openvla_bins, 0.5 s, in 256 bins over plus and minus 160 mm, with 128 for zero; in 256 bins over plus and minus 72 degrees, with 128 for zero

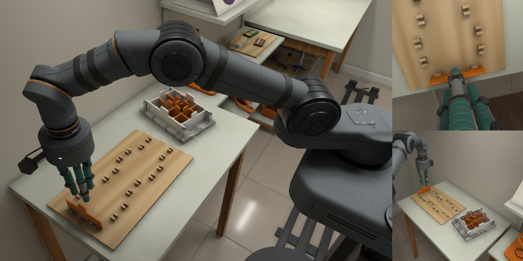R -276 146 748, -5 75 66, 100 3 4, 28. Camera 1535, 7 -75 -66

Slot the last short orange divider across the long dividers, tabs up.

121 143 128 128 129 129 57
